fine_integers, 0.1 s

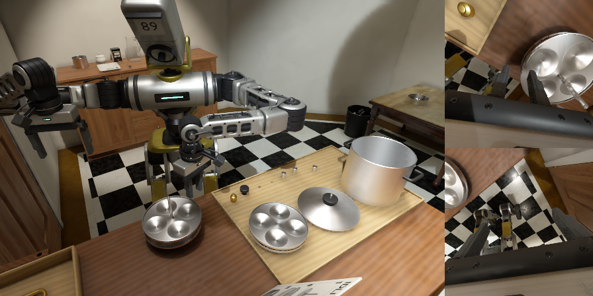R 340 -280 258, 0 0 -100, 0 -100 0, 110. L 371 48 99, 3 -3 -100, 70 -71 5, 32. Base. Camera 967 60 638, -83 11 -55, 14 99 -2
33997,-28043,25819,-31404,1,0,11000,37075,4771,9907,28662,11799,314,3168,0,0,0

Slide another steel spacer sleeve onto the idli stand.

33986,-28022,25832,-31408,0,-6,11000,35556,9067,11508,28735,11829,255,3168,-10,1,2
